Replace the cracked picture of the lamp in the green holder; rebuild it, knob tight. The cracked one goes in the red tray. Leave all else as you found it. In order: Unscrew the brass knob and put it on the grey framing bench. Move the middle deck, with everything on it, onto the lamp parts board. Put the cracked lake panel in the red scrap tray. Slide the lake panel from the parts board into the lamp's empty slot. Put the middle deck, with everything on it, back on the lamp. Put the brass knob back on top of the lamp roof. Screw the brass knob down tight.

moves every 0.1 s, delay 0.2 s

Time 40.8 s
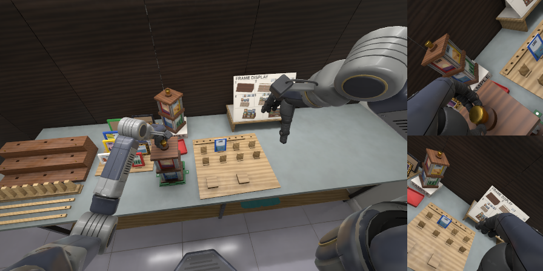C549 R550579326500600500487500599096t515488623i521606624m504606625r487607622l472604602e621560276 L453646361499600499474499404025t515470623i525430625m507430625r490458556l478459551e427625268 E493548

L499497499502556498500t501502501i500504499
L499496499501555498500t500502501i499499500r500501507l501502506
L499496499501552498500t500500501i499499500m500502499r500501510l501502508
L500497499501547499500t500489497i499504500m499507498r500501507l501502506
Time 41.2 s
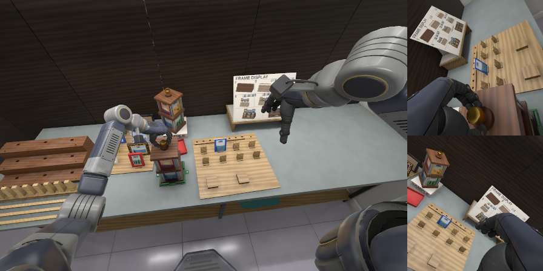C549 R550578326500600500487500599096t515488623i521606624m504606625r487607622l472604602e621560276 L453646360498600499411498455026t515471623i524431624m507429625r490458556l478459551e421615279 E493548

L500497499501537499500t502476491i499512497m499513495r500499500l500499500
L500497498501520499500t504467485i498517496m499518493r500500497l500500497
L500497498501499499500t503471487i498514496
L500496498500476500500t501477491i499510497m500514495r500500497l501499498e485521482
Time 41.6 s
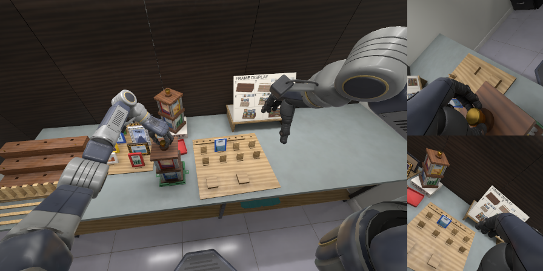C549 R550579325500600500487500599096t515488623i521606624m504606625r487607622l472604602e621560276 L453646360499600500403499523022t516468623i524432625m506430625r490460564l479461558e425597294 E493548

L500495497500461500500l501499498e480533470
L500496498501453499500t500480493i499509498r500500497l500499498
L500496499501448499500t501478492r500499497l500500498
L500496499501446499500t502476490i498511497m500515494l500500498
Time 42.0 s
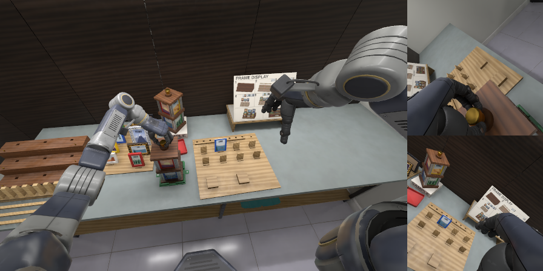C549 R550578325500600500487500599096t515488623i521606624m504606625r487607622l472604602e621560276 L454646360499600500400499496019t516467623i524434624m506431625r490459560l479460554e421605287 E493548

L499496500501445499500t502474489i498513496m500517493l500499498
L499497500501445500500t502472488i497515495m499519492r499499498
L499497500501446500500t502473489m499518493
L500497499501446499500t502474489i498513496r499499499
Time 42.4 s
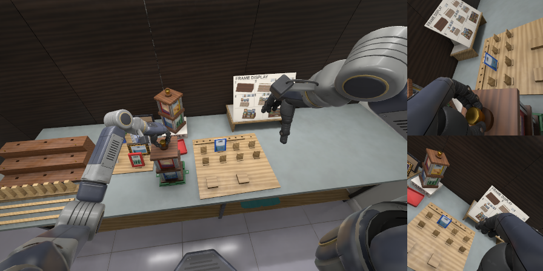C549 R550578326500600500487500599096t515488623i521606624m504606625r487607622l472604602e621560276 L453646360500600500434500425019t516466623i524434625m507431625r490458557l479459552e421621272 E493548

L499497500500445500500t502475490i499512497m500515494
L498497500500445500500t501476490i499511497
L498497500501445501500t501478492i498510498m499514495
L497497499501445501500t501480493i498508498m499513495e522485529
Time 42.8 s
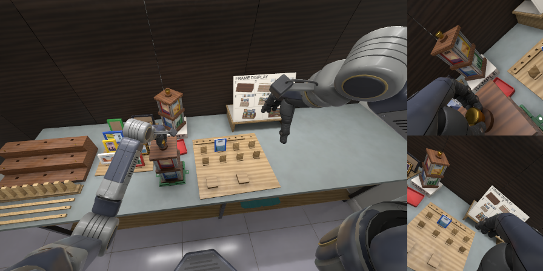C549 R550578326500600500487500599096t515488623i521606624m504606625r487607622l472604602e621560277 L454646361501600499511499401018t516467623i524435624m507433625r490458556l478458551e430626268 E493548

L497497499501445501500t501481493m499512495
L497497498500445500500t500483494i498507497
L499498497500447500500t500486496i499506498m500510496
L499497496500464501500t500494499i500503500m500504499
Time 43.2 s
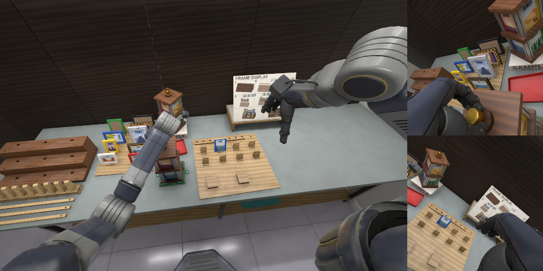C549 R550579326500600500487500599096t515488623i521606624m504606625r487607622l472604602e621560276 L453645361500600501581500441018t516467623i524435625m506432626r490458556l478458551e440621278 E493548

L499497496500486501500t500501500i500500501m500499500
Lt500501499i500498500m500498500
L497498497500500500500t500502500i500496500m500497500
Lt499501499i500496500m500496500
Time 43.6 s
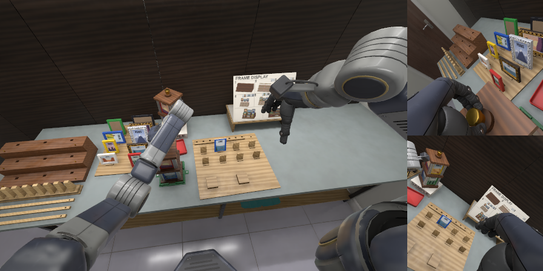C549 R549579325500600500487500599096t515488623i521606624m504606625r487607622l472604602e620560275 L453645360500600501600500491021t516469624i524435625m506432626r490458556l478458551e449613287 E493548

Lt498502499i500496500m500497500r500500503l500501501
Lt498502499i500498500m500499500r500501504l501502505
L498501499500502499500t498501500m500501500r500502507l500501504
L498501499500519499500t498501500l500501503
